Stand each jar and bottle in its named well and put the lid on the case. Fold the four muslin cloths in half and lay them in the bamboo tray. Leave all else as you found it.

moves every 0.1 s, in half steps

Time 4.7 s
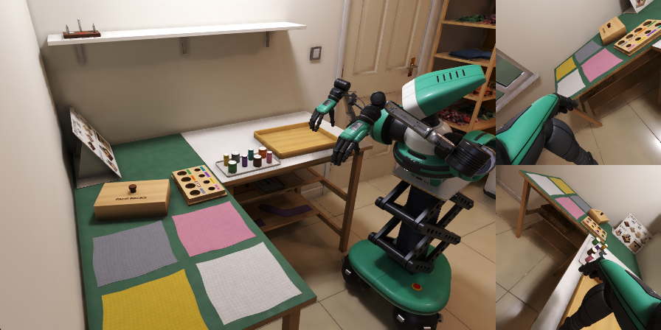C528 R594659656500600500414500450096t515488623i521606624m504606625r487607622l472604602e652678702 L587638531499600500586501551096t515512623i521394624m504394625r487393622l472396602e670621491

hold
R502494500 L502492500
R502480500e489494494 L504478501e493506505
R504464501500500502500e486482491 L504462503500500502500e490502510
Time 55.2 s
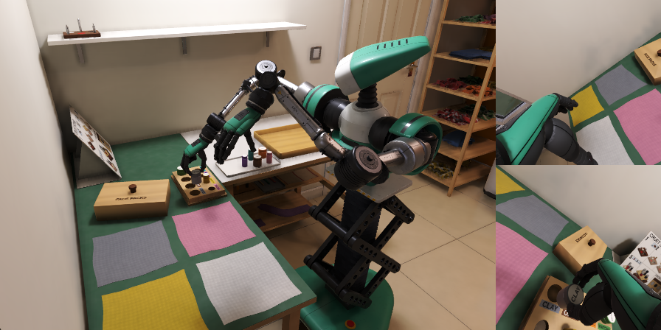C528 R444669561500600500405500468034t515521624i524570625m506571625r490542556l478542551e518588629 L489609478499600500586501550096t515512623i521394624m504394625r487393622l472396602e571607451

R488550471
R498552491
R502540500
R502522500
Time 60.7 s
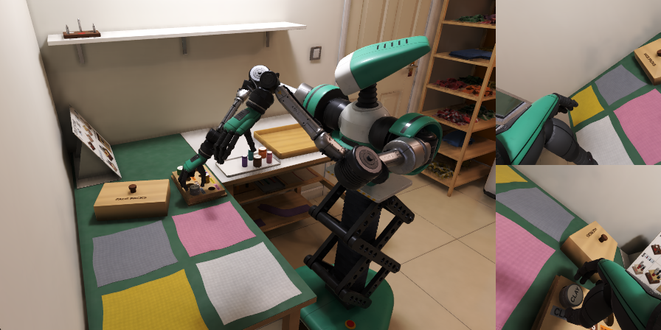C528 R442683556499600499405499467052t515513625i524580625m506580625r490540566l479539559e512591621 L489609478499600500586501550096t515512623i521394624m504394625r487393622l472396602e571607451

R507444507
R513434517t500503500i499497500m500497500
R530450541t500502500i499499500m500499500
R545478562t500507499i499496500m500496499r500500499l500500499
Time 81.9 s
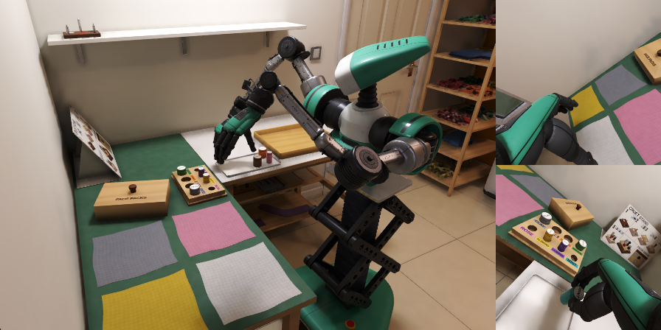C528 R468673625500600499409500458019t516529624i524562626m506564625r490543556l478542551e544563634 L489608478499600500586501550096t515512623i521394624m504394625r487393622l472396602e571607451

R442498464500502502500t502520494m500490496
R442500464i498491497
R444500464
R444498464
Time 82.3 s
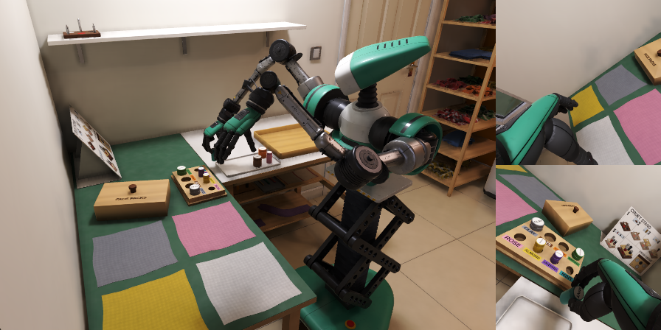C528 R457673618500600499409499459019t516529624i524562625m506564626r490543556l478542551e534565628 L489608478499600500586501550096t515512623i521394624m504394625r487393622l472396602e571607451

R444498464
R444498464500502502500
R444500464
R448502467
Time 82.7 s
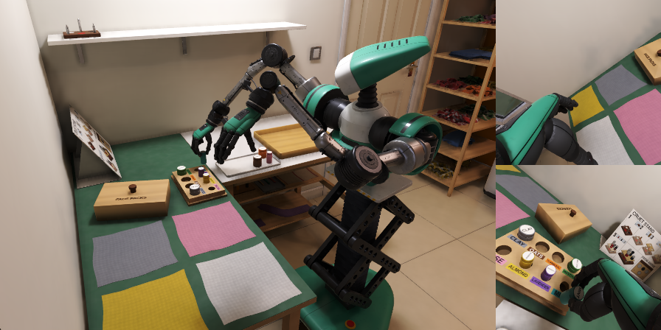C528 R443673610499600499409499459019t516529624i524562625m506564626r490543556l478542551e525568621 L489608478499600500586501550096t515512623i521394624m504394625r487393622l472396602e571607451

R464514476
R480524488
R493524496
R498518500t501514496i499493498m499492497
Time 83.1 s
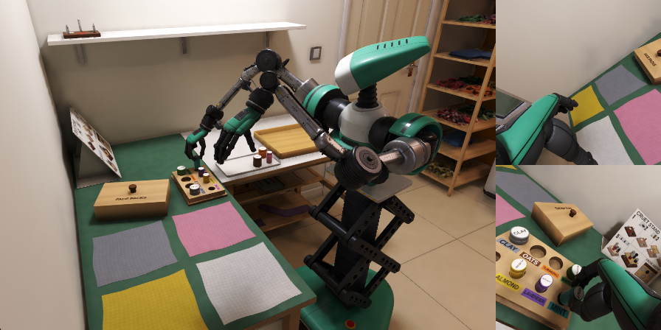C528 R438677606499600499409499459019t516529624i524562625m506564626r490543556l478542551e520572618 L489609478499600500586501550096t515512623i521394624m504394625r487393622l472396602e571607451

hold
R502502500
hold
hold
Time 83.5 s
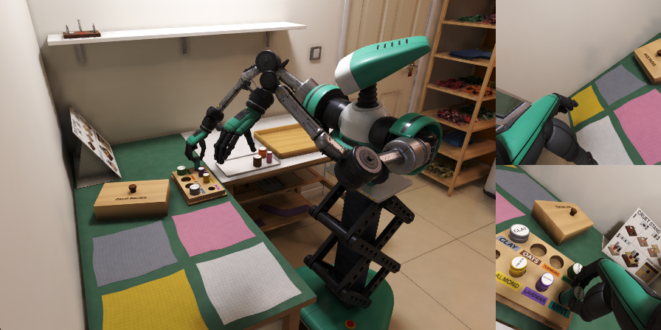C528 R438678606499600499409498459019t516529624i524562625m506564626r490543556l478542551e520573619 L489608478499600500586501550096t515512623i521394624m504394625r487393622l472396602e571607451

hold
R498502498
hold
R498502498
hold
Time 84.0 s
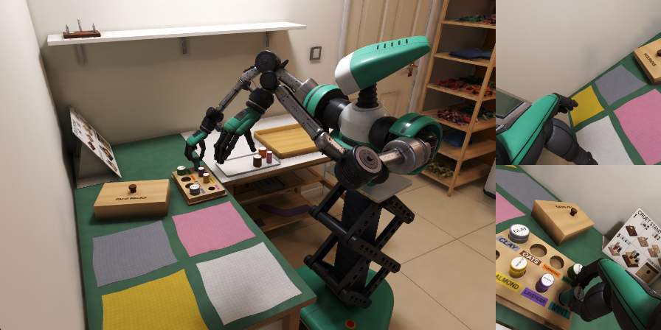C528 R437679606499600499409498459019t516529624i524562625m505564626r490543556l478542551e520574619 L489608478499600500586501550096t515512623i521394624m504394625r487393622l472396602e571607451

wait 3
R500500500
R500502500
hold
R500502500
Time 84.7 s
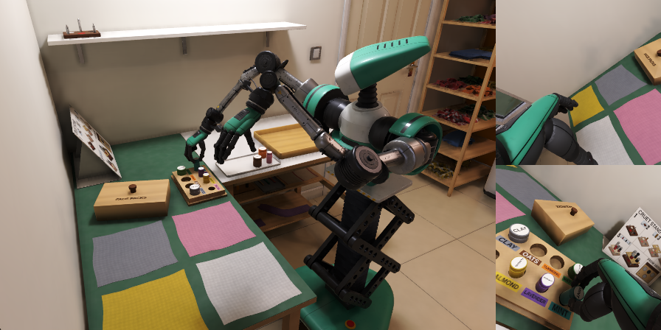C528 R437679606499600499409498459019t516529624i524562625m505564626r490543556l478542551e519574619 L489608478499600500586501550096t515512623i521394624m504394625r487393622l472396602e571607451

R500502500
R502504500
hold
R500502500
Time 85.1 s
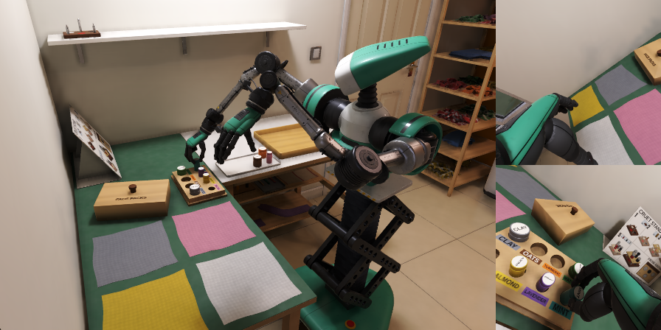C528 R437680606499600499409498459019t516529624i524562625m505564626r490543556l478542551e519575620 L489608478499600500586501550096t515512623i521394624m504394625r487393622l472396602e571607451

hold
hold
hold
R502502500
R502508500
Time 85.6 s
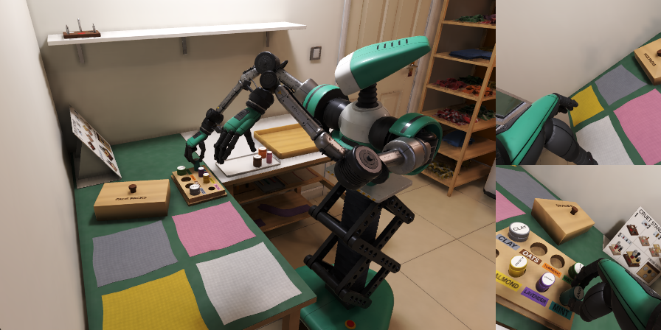C528 R437680606499600499409498459019t516529624i524562625m505564626r490543556l478542551e519575620 L489608478499600500586501550096t515512623i521394624m504394625r487393622l472396602e571607451

R500510498
R500508498
R502508500
R502510500
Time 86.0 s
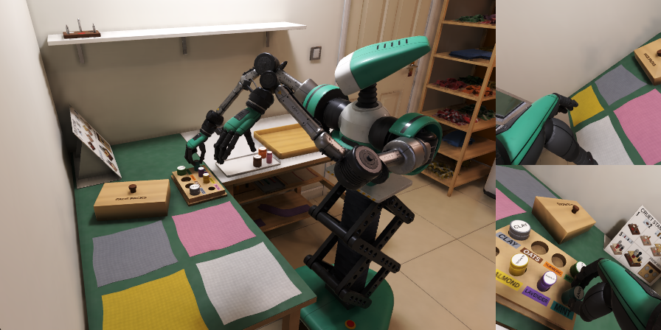C528 R437683606499600499409498459019t516529624i524562625m505564626r490543556l478542551e519576621 L489608478499600500586501550096t515512623i521394624m504394625r487393622l472396602e571607451

R502510500
R500508500
R500504500
hold
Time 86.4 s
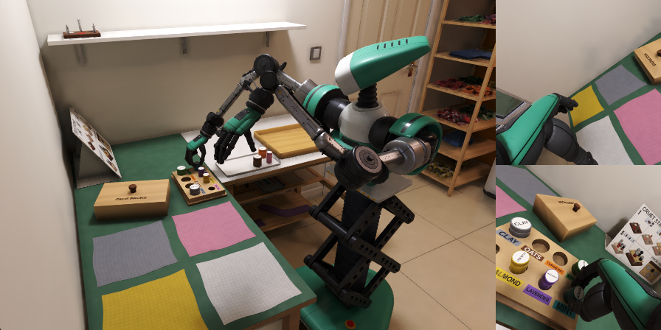C528 R437684606499600499409498459019t516529624i524562625m505564626r490543556l478542551e518578622 L489608478499600500586501550096t515512623i521394624m504394625r487393622l472396602e571607451

hold
Rt500507499i499496499m500496499
Rt501500500i500499500m500499500
Rt500499500i500501500m500501500
Rt500499500i500502500m500502500
